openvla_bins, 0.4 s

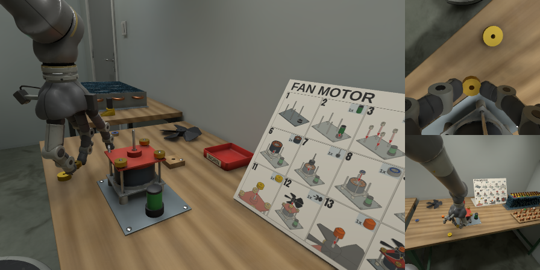R -282 55 518, -4 93 37, 12 -37 92, 18, tips 0 -23 175, 30 99 175, 0 18 178, -30 95 176. Camera 1111, 5 -94 -33

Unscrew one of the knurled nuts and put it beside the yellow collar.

119 149 134 128 135 130 4 128 132 126 128 124 129 128 121 124 128 128 128
